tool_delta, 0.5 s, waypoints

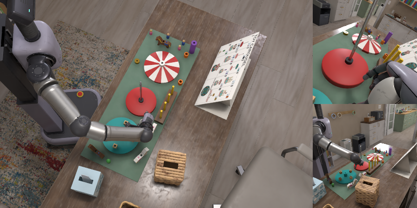R -17 1561 505, -32 93 20, 51 -1 86, 36, tips 12 6 104, 12 72 106, 6 36 62, -8 34 55. Base. Camera 1671, 3 93 35, 100 -4 0

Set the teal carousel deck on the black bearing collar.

R546393553506500485500t500500500i500500500m500500500r500500500 B500500500
